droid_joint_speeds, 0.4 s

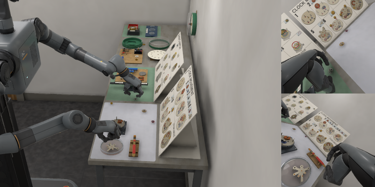R joints -4 57 -29 126 11 -40 43, 519 -208 113, 29 10 -95, 91 30 30, 3, tips 17 32 107, 25 60 109, 6 44 74, -13 40 66. L joints 13 50 -34 101 32 -50 30, 580 272 26, 0 0 -100, -98 20 0, 21, tips 17 -19 108, 26 -69 109, 6 -44 75, -13 -41 66. Torso joints 762. Base. Camera 685 -1330 1092, -3 84 -55, 100 5 1

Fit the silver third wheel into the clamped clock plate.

[-0.02, 0.02, 0.01, -0.01, -0.02, 0.03, 0.02, 0.97, 0.000, 0.000, 0.000, 0.000, 0.000, 0.000, 0.000, 0.000, 0.000, 0.000, 0.000, 0.000, 0.00, 0.00, 0.00, 0.01, -0.01, -0.01, 0.01, 0.86, 0.003, -0.015, -0.007, -0.001, 0.017, -0.005, 0.000, 0.001, -0.003, 0.001, 0.000, -0.002, -0.001, 0.000, 0.000, 0.000]
